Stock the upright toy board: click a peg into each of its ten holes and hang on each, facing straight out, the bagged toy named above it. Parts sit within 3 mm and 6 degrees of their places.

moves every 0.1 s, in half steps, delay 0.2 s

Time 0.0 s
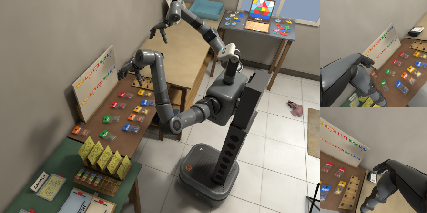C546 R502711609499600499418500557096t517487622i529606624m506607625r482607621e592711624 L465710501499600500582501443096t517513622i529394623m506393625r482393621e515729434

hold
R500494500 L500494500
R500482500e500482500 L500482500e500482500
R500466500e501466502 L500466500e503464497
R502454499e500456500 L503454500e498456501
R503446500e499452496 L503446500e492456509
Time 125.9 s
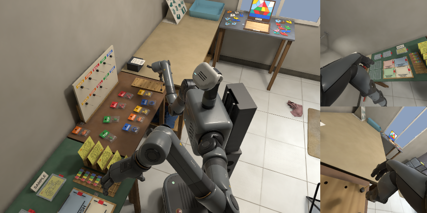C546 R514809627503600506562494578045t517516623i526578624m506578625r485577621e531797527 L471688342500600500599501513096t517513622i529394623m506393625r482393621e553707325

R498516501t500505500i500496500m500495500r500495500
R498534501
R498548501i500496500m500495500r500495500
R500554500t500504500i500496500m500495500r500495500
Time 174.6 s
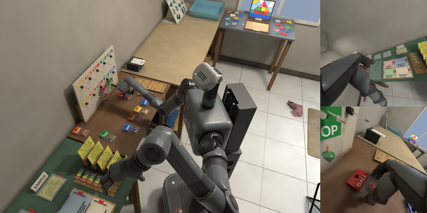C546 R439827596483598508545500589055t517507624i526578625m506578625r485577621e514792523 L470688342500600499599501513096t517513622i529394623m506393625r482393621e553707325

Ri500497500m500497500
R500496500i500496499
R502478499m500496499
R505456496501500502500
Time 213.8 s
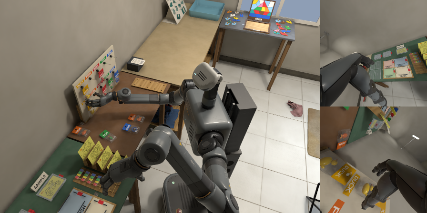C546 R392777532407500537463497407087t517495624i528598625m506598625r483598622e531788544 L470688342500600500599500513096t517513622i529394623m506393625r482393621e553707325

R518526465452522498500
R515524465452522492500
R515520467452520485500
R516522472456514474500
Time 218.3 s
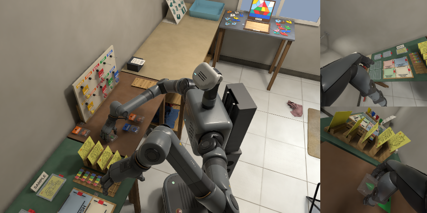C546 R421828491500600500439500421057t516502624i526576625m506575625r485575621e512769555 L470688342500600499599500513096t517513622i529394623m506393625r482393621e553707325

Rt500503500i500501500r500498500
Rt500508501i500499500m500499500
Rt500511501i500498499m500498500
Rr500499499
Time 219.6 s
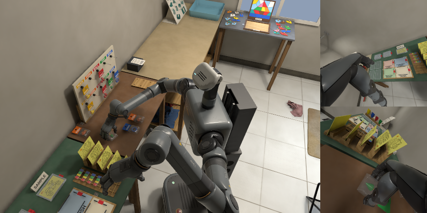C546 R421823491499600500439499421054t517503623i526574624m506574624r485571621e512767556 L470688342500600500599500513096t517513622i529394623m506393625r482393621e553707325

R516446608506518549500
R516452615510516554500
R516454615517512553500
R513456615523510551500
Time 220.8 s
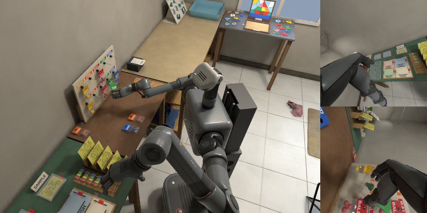C546 R427789555422550537445472421054t517503623i526573624m506574624r485571621e566765567 L470688342500600500599500513096t517513622i529394623m506393625r482393621e553707325

R506466609549486525500
R497470595539488520500e477470519
R486474578530490515500e465476518
R472484551518494509500e459488513
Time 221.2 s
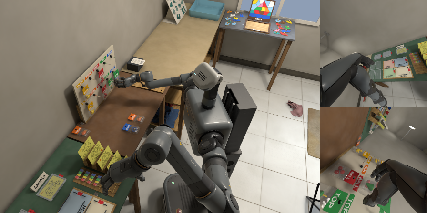C546 R429779583409512540459493409054t517503623i526573624m506574624r485571621e567760569 L470688342500600500599501513096t517513622i529394623m506393625r482393621e553707325

R466496528
R476498512500502500500
hold
hold
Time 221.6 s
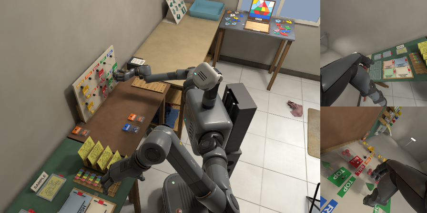C546 R424775595407500536464503407054t517503623i526573624m506574624r485571621e559757572 L470688342500600499599501513096t517513622i529394623m506393625r482393621e554707325

hold
hold
hold
R487498506
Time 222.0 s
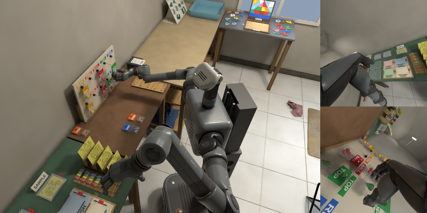C546 R423775595407500537463503407054t517503623i526573624m506574624r485571621e558757572 L471688341500600500599501513096t517513622i529394623m506393625r482393621e554707325

R475494510
R470496511
R472500510
R475500510
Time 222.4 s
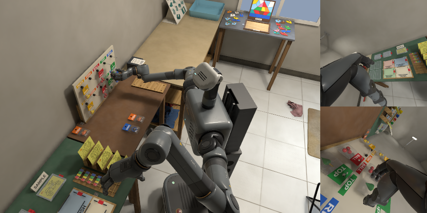C546 R421774596407500537463503407054t517503623i526573624m506574624r485571621e555756573 L470688342500600499599501513096t517513622i529394623m506393625r482393621e553707325

R475500510
R478500510
R481500508
R488504504
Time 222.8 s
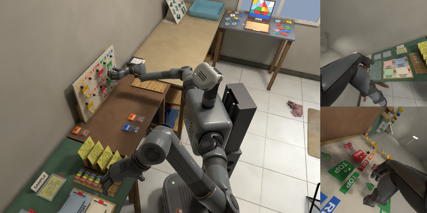C546 R414774599407500537463503407054t517503623i526573624m506574624r485571621e548756573 L470688342500600499599501513096t517513622i529394623m506393625r482393621e554707325

R494506502
hold
R500502500
hold
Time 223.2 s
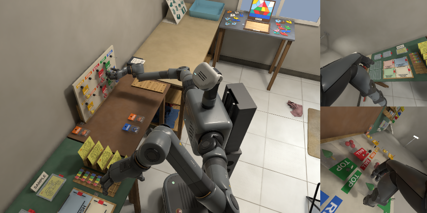C546 R411775600407500537463503407054t517503623i526573624m506574624r485571621e545757573 L470688342500600499599500513096t517513622i529394623m506393625r482393621e554707325

hold
hold
R500496500
R500492500500498500500
R501494502500492500500
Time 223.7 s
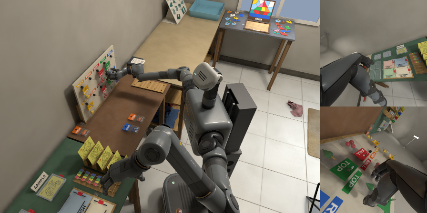C546 R411776600407500537463503407054t517503623i526573624m506574624r485571621e545757572 L470688342500600499599500513096t517513622i529394623m506393625r482393621e554707325

R504500502500486500500
R504504502
R501504502500496500500
R502506499
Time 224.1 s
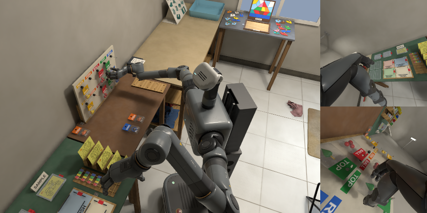C546 R411775600405500532469503405054t517503623i526573624m506574624r485571621e543755573 L470688341500600500599501513096t517513622i529394623m506393625r482393621e554707325

hold
hold
hold
R500496500
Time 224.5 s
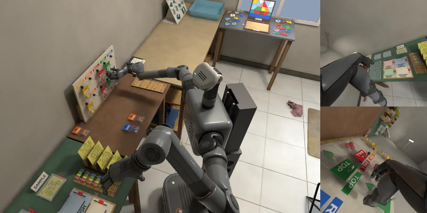C546 R412776600405500530470503405054t517503623i526573624m506574624r485571621e543755573 L470688342500600499599500513096t517513622i529394623m506393625r482393621e553707325

R500494500500502500500
R497494500500508500500
R496498498500514500500
R499502498
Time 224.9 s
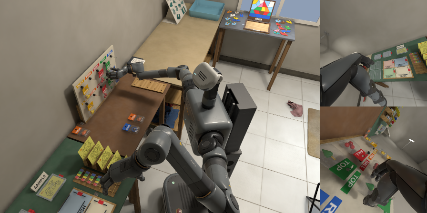C546 R412775600405500531469503405054t517503623i526573624m506574624r485571621e543754573 L470688342500600499599500513096t517513622i529394623m506393625r482393621e553707325

R502506499
R500504500
hold
hold
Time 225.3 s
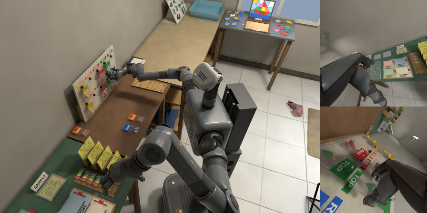C546 R411776600407500536464503407054t517503623i526573624m506574624r485571621e545756573 L470688341500600500599500513096t517513622i529394623m506393625r482393621e553707325

hold
R500500500t500504500i500498500r500499500
R500502500t500499500i500499500r500499500
R502502499i500501500m500501500r500501500
Rt500499500i500502500m500502500r500502500
R503500500t500498500i500503500m500503500r500503500
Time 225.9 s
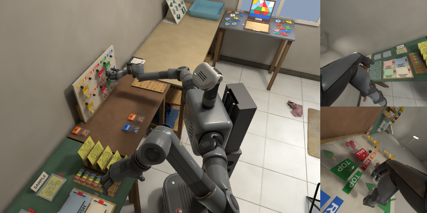C546 R411776600407500536464503407056t517501623i526574625m506574624r485572621e544757573 L470688342500600499599500513096t517513622i529394623m506393625r482393621e553707325

R504500499t500497500i500503500m500504500r500503500
R507498497t500493500i501513500m500513500r499512500
R513498494t500490499i502520500m500520500r498518500
R528500487i502519500m500519500r498519500
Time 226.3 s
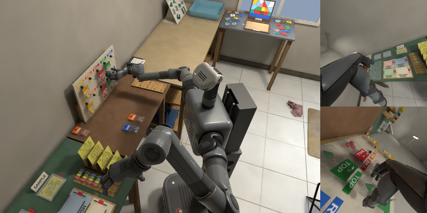C546 R412776600407500536464503407062t517499623i526577625m506577624r485575621e545757573 L470688342500600499599500513096t517513622i529394623m506393625r482393621e553707325

R545504476497502500500t500496500r499515499
R552512450485510494500t500501501
R549518424472520487500t500504501
R541522405463526483500t500505501
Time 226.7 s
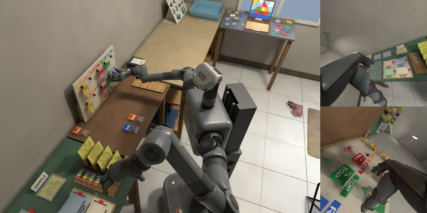C546 R419777596407502538462501407092t516489622i528598625m506598624r483596621e552757572 L470688342500600499599500513096t517513622i529394623m506393625r482393621e553707325

R534526398459526481500
R529528399459520471500
R529526405460512463500
R527526409462506459500
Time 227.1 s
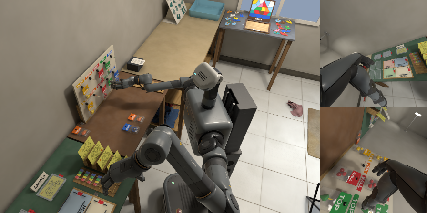C546 R428783575418527550445483418087t517494624i528598625m506598624r483598621e567767565 L470688341500600499599500513096t517513622i529394623m506393625r482393621e553707325

R528528411462504456500e490446532
R526526415466496455500e471418541
R521526418471488451500e452380552
R521524421473484450500e430362544
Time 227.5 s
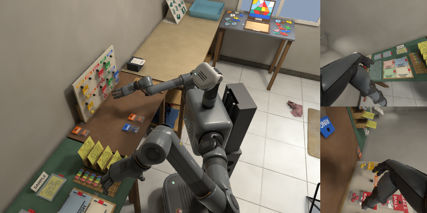C546 R435790555434564540435479427087t516495624i528598625m506598624r483598621e569759569 L471688342500600499599501513096t517513622i529394623m506393625r482393621e553707325

R521524424477484452500e418354525 Le497502500
R520522435480482457500e410360506
R513520446487480464500e413386491
R509516451490480469500e422422483
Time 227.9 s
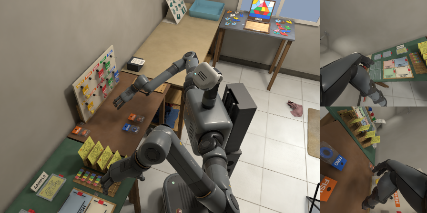C546 R440796538458589520438488423087t516495624i528598625m506598624r483598621e555731578 L470688342499600499599501513096t517513622i529394623m506393625r482393621e553706325

R508512462491486476500e443452484
R507508474493490482500e459474487
R505506481496490485500e466478489
R504504486496492488500e480502498
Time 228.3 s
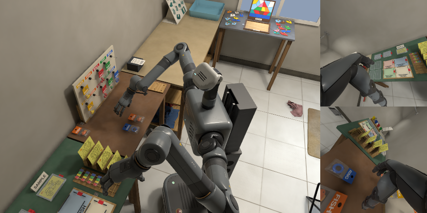C546 R443800528476597509447494416087t516495624i528598625m506598624r483598621e539713575 L470688341500600500599500513096t517513622i529394623m506393625r482393621e553707325

R504504486496492488500
R506506482496492485500
R505510481496490485500
R504522473495488481500
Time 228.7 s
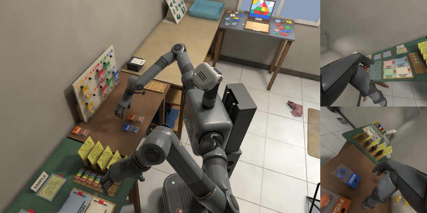C546 R444801524484599505452497412087t516495624i528598625m506598624r483598621e535715575 L470688341500600500599500513096t517513622i529394623m506393625r482393621e554706325

R504536463494484477500
R497546471495488484500
R491548489
R493530501
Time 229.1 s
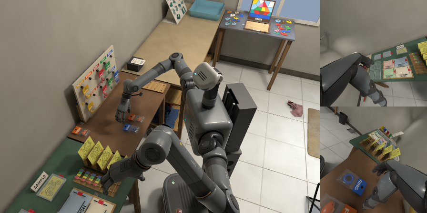C546 R446807517499600500461499408087t516495624i528598625m506598624r483598621e532732576 L470688342500600499599501513096t517513622i529394623m506393625r482393621e553707325

R498510501500500500500
hold
hold
hold
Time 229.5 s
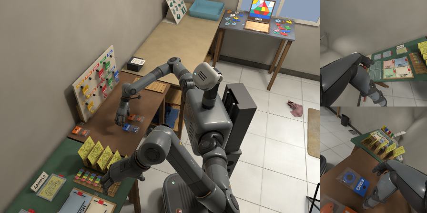C546 R444813517500600499462499408087t516495624i528598625m506598624r483598621e529740575 L470688342500600499599500513096t517513622i529394623m506393625r482393621e553706325

hold
hold
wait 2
R528510487t500505500i500495500m500495500r501494500
R557524472500498500500
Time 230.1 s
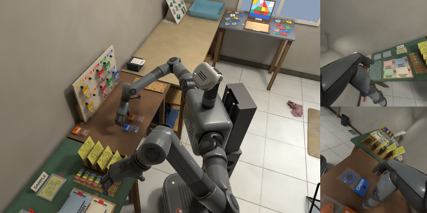C546 R444813517500600499462499408087t516495624i528598625m506598624r483598621e529740575 L470688342500600499599500513096t517513622i529394623m506393625r482393621e553707325

R566536470i500495500m500495500
R558542473t500504500i500495500m500495500r501494500
R541546480t500504500i500495500m500495500
R523544487t500504500i500495500m500495500r500495500
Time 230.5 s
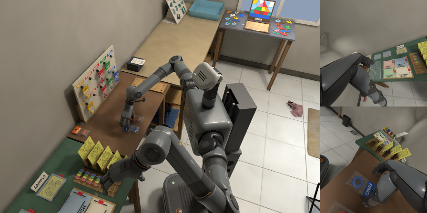C546 R454817513500600499463499407077t517499624i528593625m506594624r483593621e533737576 L470688342500600500599500513096t517513622i529394623m506393625r482393621e553707325

R511532494t500504500i500495500m500495500r500495500
R504520499t500504500i500495500m500495500r500495500
R500510500t500504500i500495500m500495500r500495500
R500504500t500504500i500495500m500495500r500495500
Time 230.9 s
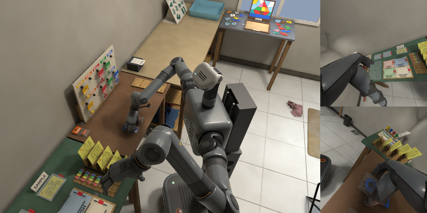C546 R460826509500600499463499407067t517504624i527587625m506588624r484587621e535741576 L470688342500600499599500513096t517513622i529394623m506393625r482393621e553707325

Rt500504500i500495500m500495500r500495500
Rt500504500i500495500m500495500r500495500
Rt500504500i500495500m500495500r500495500
Rt500499500i500499500m500501500r500500501
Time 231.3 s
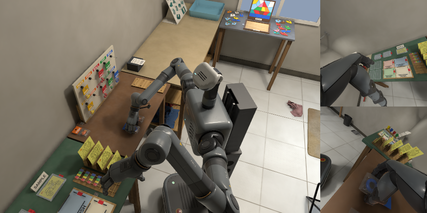C546 R460828510500600499463499407057t517508624i527581625m506582624r484581621e535742576 L470688342500600500599501513096t517513622i529394623m506393625r482393621e553707325

Rt500505500i500499500m500501500r500499500
Rt500510500i500497500m500499500
hold
Ri500495500m500497500
Ri500495499
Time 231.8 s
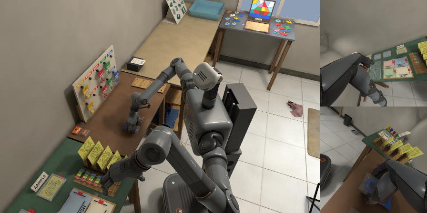C546 R460828510500600499463499407054t517509624i527580625m506580625r485579621e535742576 L470688342500600499599500513096t517513622i529394623m506393625r482393621e553707325

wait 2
R502480499
R504456502
R504440517500504510500
R502438532502508519500
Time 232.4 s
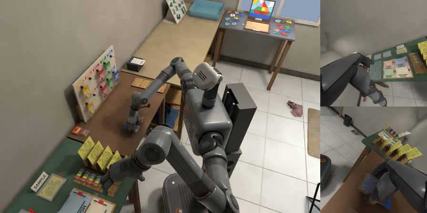C546 R460825509500600499463499407054t517509624i526579624m506580625r485579621e535741576 L470688342500600499599500513096t517513622i529394623m506393625r482393621e553707325

R499456534501510520500
R497476531499508518500e478382476
R495488529501506517500
R494490531504506517500
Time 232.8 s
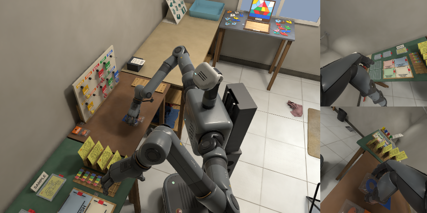C546 R460814516488599500457495410054t517509624i526579624m506580625r485579621e538720577 L471688342499600500599501513096t517513622i529394623m506393625r482393621e553706325

R494488533504508517500
R494486533503508516500
R499488527501506514500
R500492523502506512500
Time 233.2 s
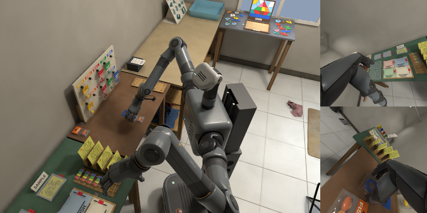C546 R458811523474597504454491412054t517509624i526579624m506580625r485579621e532700570 L470689341500600500599500513096t517513622i529394623m506393625r482393621e554706325

R498492523500506510500
R498492520500504510500e529508510
R496492521502504512500e529508510
R498492523502506512500e530508509
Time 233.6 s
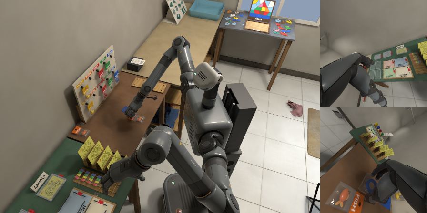C546 R457809528466594506451487414054t517509624i526579624m506580625r485579621e536699571 L470688342500600500599500513096t517513622i529394623m506393625r482393621e554706325

R499494521500506510500e529510507
R499494518500504510500t501509499e528510509
R496490534504506517500e535508505
R491480559507510531500e545506502
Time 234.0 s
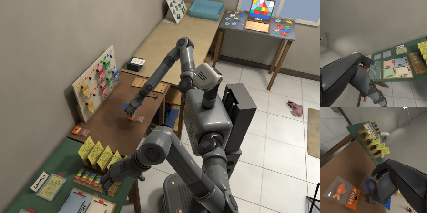C546 R456807532458591508449484416054t517509624i526579624m506580625r485579621e543701572 L470688342500600500599501513096t517513622i529394623m506393625r482393621e553707325

R489470578510512541500e543498496
R489466591513512548500e529494495
R485466602517512550500e513496497
R480464606522512549500e498504501
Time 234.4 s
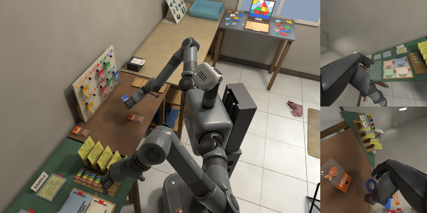C546 R453802546438577517447476418054t517509623i526579624m506580625r485579621e551702572 L471688342500600499599501513096t517513622i529394623m506393625r482393621e553707325

R477464611525510547500e488506504
R477462614528506544500e478510505
R477460618531502539500
R476460620533500535500
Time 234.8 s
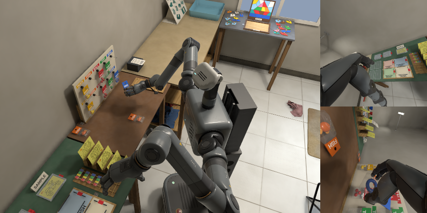C546 R448793570418547533451471418054t517509623i526579624m506580625r485579621e552702572 L470688342500600500599501513096t517513622i529394623m506393625r482393621e554706325

R475458618535498531500
R475458618534494524500
R472460618535492518500
R468466603530494512500
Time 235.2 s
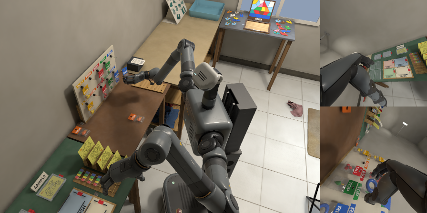C546 R443782596409516539459482411054t517509623i526579624m506580625r485579621e545705573 L470688342500600500599501513096t517513622i529394623m506393625r482393621e553707325

R463472584522498508500
R460484553512500506500
R465494526
R479498509
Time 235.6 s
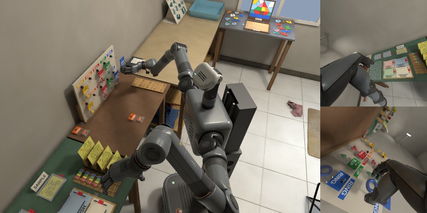C546 R435775617407501536464496407054t517509623i526579624m506580625r485579621e534711574 L470688342500600499599501513096t517513622i529394623m506393625r482393621e553707325

hold
hold
hold
hold
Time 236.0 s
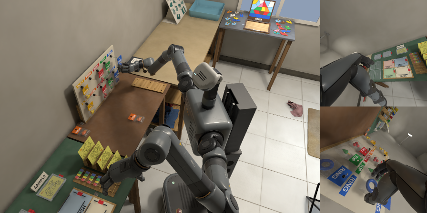C546 R432775619407500536464497407054t517509623i526579624m506580625r485579621e529714574 L470688342500600499599500513096t517513622i529394623m506393625r482393621e553707325

hold
R490500503
R482500507
R476502509
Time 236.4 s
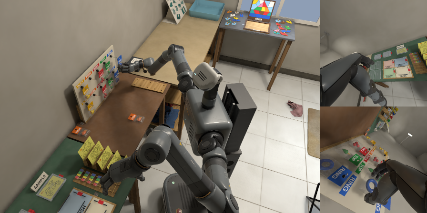C546 R431775619407500537463497407054t517509623i526579624m506580625r485579621e529714574 L470688342500600499599500513096t517513622i529394623m506393625r482393621e553707325

R475500510
R473500509
R475500510
R478500510
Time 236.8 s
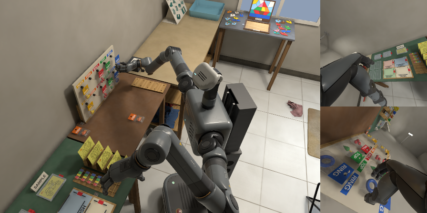C546 R426775621407500536464497407054t517509623i526579624m506580625r485579621e525717573 L470688342500600499599500513096t517513622i529394623m506393625r482393621e553707325

R481502508
R488506504
R494506502
hold
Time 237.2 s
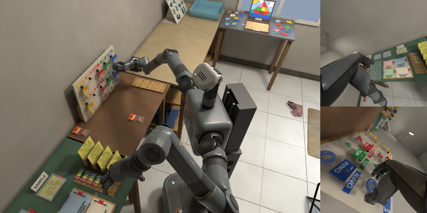C546 R421775623407500536464497407054t517509623i526579624m506580625r485579621e521721573 L470688342500600499599500513096t517513622i529394623m506393625r482393621e553707325

hold
hold
hold
hold
R500502500t500504500i500498500m500498500r500499500
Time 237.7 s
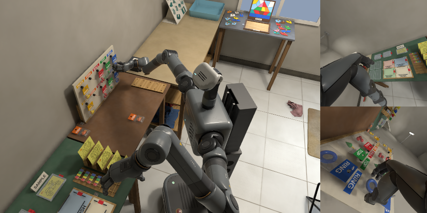C546 R421776623407500537463497407054t517509623i526579624m506580625r485579621e520722572 L470688342500600499599500513096t517513622i529394623m506393625r482393621e553707325

Rt501500500i500499500m500499500r500499500
Rt500499500i500501500m500501500r500501500
R502502499499500498500t500499500i500502500m500502500r500502500
R503502500t500498500i500503500m500503500r500503500
R503500500t500497500i500503500m500504500r500504500
R507498497t500493500i501509500m500510500r499511500
